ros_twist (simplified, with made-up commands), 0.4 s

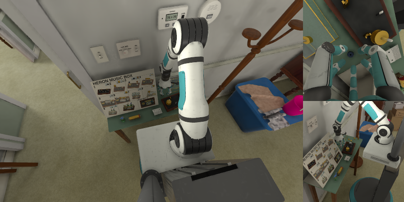R 514 -56 79, -11 -5 -99, -15 99 -3, 51, tips 0 -38 147, 29 -10 147, 18 25 147, -19 26 147, -30 -10 147. Camera 6 173 915, 46 -10 -88, -21 -98 0

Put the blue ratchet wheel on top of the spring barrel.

twist: {linear: {x: 0.030, y: 0.023, z: -0.043}, angular: {x: 0.10, y: -0.21, z: 0.12}}
gripper: {position: 0.031}
thumb: {thumb_x: 0.000, thumb_y: 0.017, thumb_z: -0.004}
index: {index_x: -0.021, index_y: 0.007, index_z: -0.009}
middle: {middle_x: -0.012, middle_y: -0.018, middle_z: -0.009}
ring: {ring_x: 0.014, ring_y: -0.019, ring_z: -0.009}
little: {little_x: 0.022, little_y: 0.006, little_z: -0.009}
